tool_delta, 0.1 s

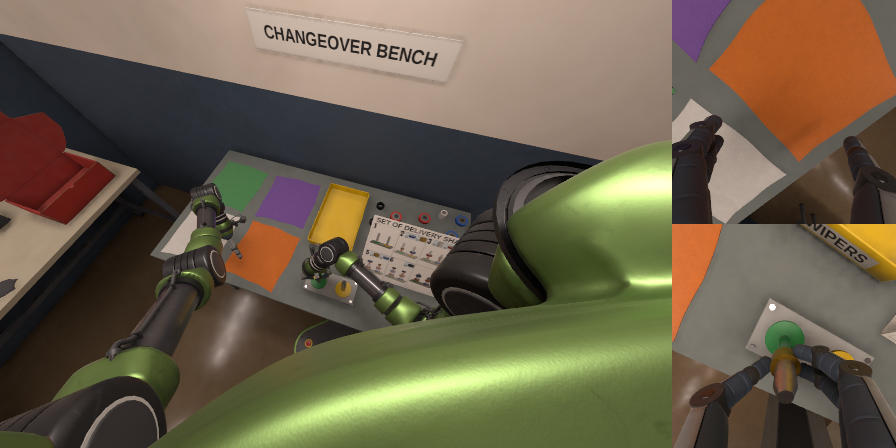R -74 883 234, 0 100 0, 96 0 28, 23, tips 0 -20 145, 12 18 146, -12 20 146. L -416 858 378, 0 100 0, 37 0 -93, 126, tips 0 75 145, 12 -74 147, -12 -74 147. Base. Head -22 62. Camera 981, 0 88 47, 100 0 0

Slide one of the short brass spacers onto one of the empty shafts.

R500500519500500500485t500511496i500494498m500488496 L500500500 B500500500
